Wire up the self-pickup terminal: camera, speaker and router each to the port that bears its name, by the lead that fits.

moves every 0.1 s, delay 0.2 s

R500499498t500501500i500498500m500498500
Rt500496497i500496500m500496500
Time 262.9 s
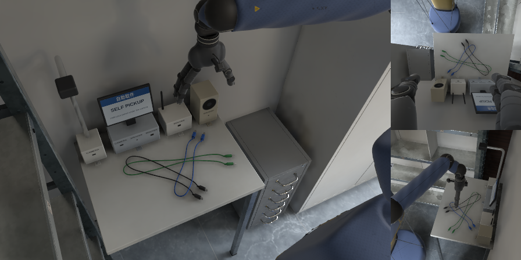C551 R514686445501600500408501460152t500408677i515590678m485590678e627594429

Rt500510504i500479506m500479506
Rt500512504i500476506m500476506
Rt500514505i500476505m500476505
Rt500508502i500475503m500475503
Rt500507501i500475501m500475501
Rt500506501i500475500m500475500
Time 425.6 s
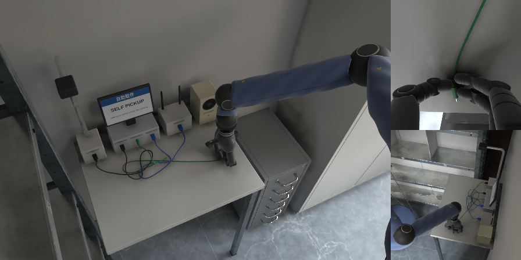C551 R538790449506600502459500591005t500482659i515506660m485514660e628652436

hold
hold
R500497499
R500493499
R499489499i500497499
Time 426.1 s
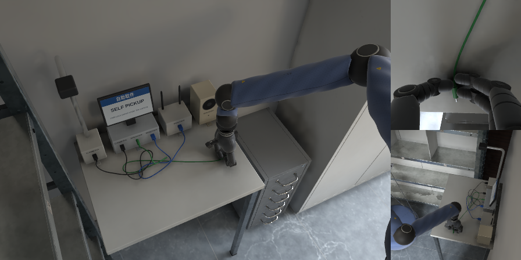C551 R538790449506600502459500591003t500484658i515507660m485513660e628652436

R500486498
R500483498t500504498m500497499
R500482499i500496498
R500484499t500505498i500495498m500496499
R500488499i500495497m500496498e497492501
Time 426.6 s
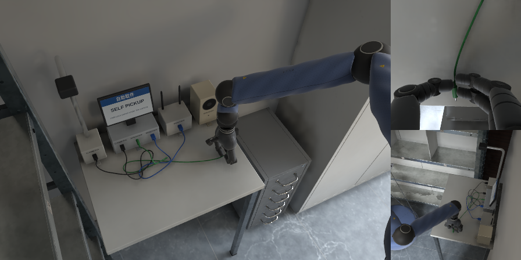C551 R538783449506600502459500591003t500485658i515507660m485513660e630648437

R499493499t500506497i500495497m500495498e498497500
Rt500507497i500494497e498501500
Rt500507496m500494497
Ri500493496
Rt500508496m500493497
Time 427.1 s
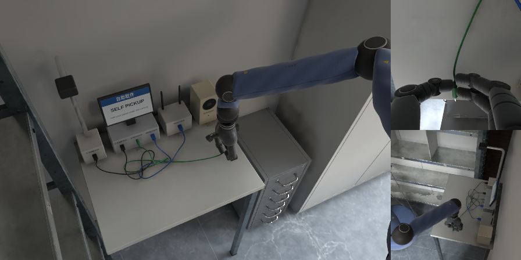C551 R538780449506600502459500591002t500485659i515507660m485512660e630646437

Ri500493496
R500498499500499500500t500509495i500492496m500493496
R499498502500493500500m500492496
R497497506500486500500t500510494i500492495
R496496509501481500500i500492495m500491496
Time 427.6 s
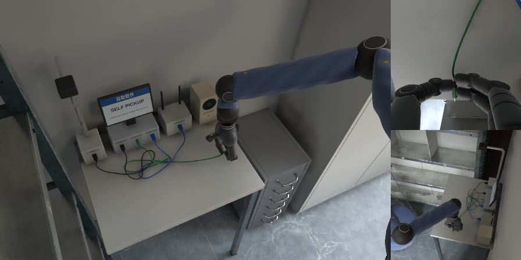C551 R538780449506600502457501590001t500486659i515506660m485512660e630645437

R496495511501477500500t500511494i500491495
R495495512501475500500t500512493m500491495e493492501
R495495513501474500500i500490494m500490495e492490501
R495495513501474500500
R495495513501474500500t500513492i500489493m500489494
